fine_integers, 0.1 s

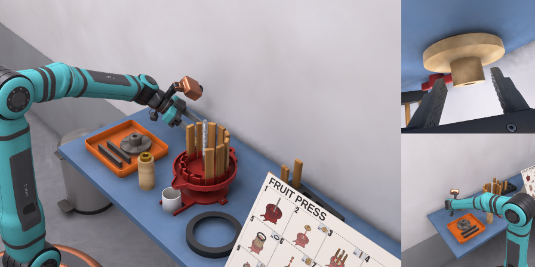R 683 180 48, 69 -41 -59, 51 86 0, 57. Camera 114 -1301 1165, 30 75 -59, 93 -37 0
68268,17964,4812,5929,21396,-2966,5726

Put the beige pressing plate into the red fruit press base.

69087,17532,4103,5912,21386,-2960,5726
